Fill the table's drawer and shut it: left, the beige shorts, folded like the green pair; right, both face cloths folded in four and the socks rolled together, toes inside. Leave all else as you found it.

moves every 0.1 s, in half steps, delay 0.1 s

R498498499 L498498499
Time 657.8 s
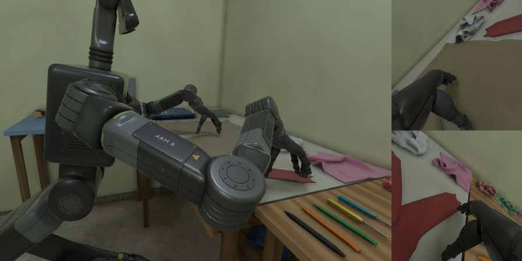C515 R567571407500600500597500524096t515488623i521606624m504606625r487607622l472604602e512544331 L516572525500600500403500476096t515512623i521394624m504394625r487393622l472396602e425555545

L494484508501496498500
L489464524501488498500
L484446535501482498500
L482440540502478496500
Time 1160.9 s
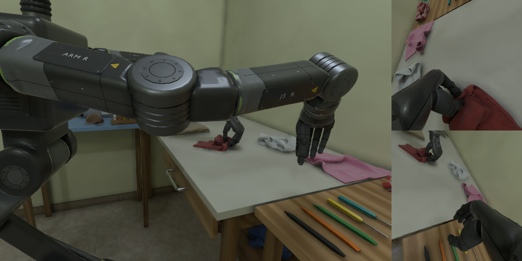C515 R565546380500600500542500591037t515521624i521573625m504573625r488573622l472575609e485506334 L537576487479597515421474555002t516468624i521451625m508451626r487453622l472451609e459493507

L491472505492498490500
L490470502490498489500
L488468503489496486500
L485468504489496482500
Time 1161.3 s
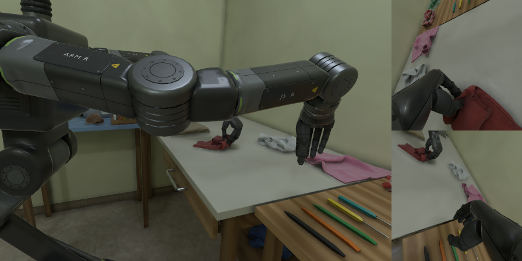C515 R565546380500600500542500591037t515521624i521573625m504573625r488573622l472575609e485506334 L536571487485598510419482556002t516468624i521451625m508451626r487453622l472451609e455490512

L482468505487494481500
L480468504487494481500
L480472504486494478500
L480474504485494476500e451498539
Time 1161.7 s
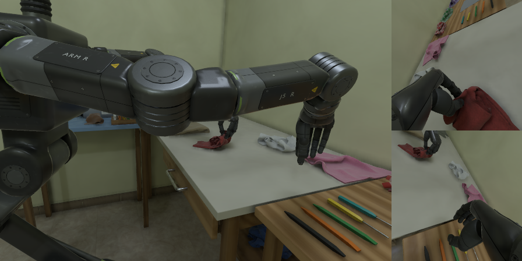C515 R565546380500600500542500591037t515521624i521573625m504573625r488573622l472575609e485506334 L534565488498600501416497554002t516468624i521451625m508451627r487453622l472451609e446488521

L480476504486492474500e453500536
L479478503486492474500e452502533
L479478503485492476500
L479480503485492476500
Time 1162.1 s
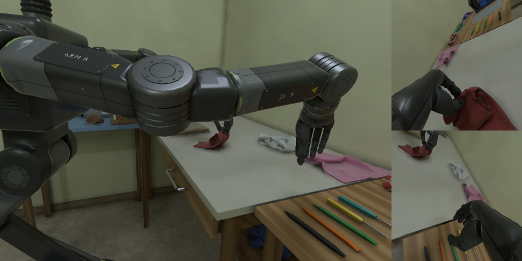C515 R565546380500600500542500591037t515521624i521573625m504573625r488573622l472575609e485506334 L531561489516598492414518548002t515467624i521450625m508451627r487452622l472451609e435487529

L479482503485492476500
L479484503487492476500
L484490501491494485500
hold
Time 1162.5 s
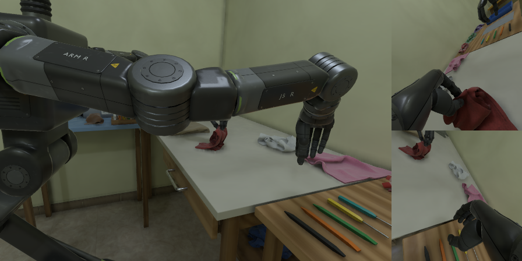C515 R565546380500600500542500591037t515521624i521573625m504573625r488573622l472575609e485506334 L527557490534593483417538540002t515467624i521450625m508450627r487452622l472451609e426490535

hold
hold
hold
hold
